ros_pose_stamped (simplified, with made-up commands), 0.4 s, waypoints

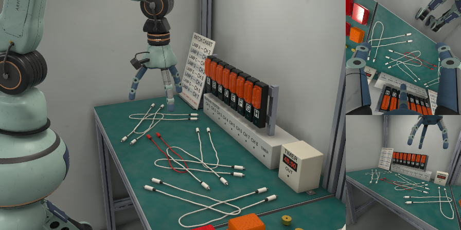R 333 -197 310, 0 0 -100, 0 100 0, 142, tips 0 -82 147, 71 41 147, -71 41 147. Base. Camera 23 -1136 681, 32 86 -40, 94 -35 -2
pose: {position: {x: 0.3329, y: -0.1969, z: 0.3101}, orientation: {x: 0.000, y: 1.000, z: 0.000, w: 0.000}}
gripper: {position: 0.1421}
thumb: {thumb_x: 0.0000, thumb_y: -0.0818, thumb_z: 0.1467}
index: {index_x: 0.0707, index_y: 0.0408, index_z: 0.1467}
middle: {middle_x: -0.0707, middle_y: 0.0408, middle_z: 0.1467}
base: {forward: 0.0000, left: 0.0000, turn_left: 0.000}

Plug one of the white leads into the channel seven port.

pose: {position: {x: 0.4057, y: -0.2020, z: 0.2591}, orientation: {x: -0.021, y: 0.999, z: -0.033, w: 0.002}}
gripper: {position: 0.1149}
thumb: {thumb_x: 0.0000, thumb_y: -0.0654, thumb_z: 0.1462}
index: {index_x: 0.0538, index_y: 0.0311, index_z: 0.1463}
middle: {middle_x: -0.0538, middle_y: 0.0311, middle_z: 0.1463}
base: {forward: 0.0002, left: -0.0001, turn_left: -0.001}
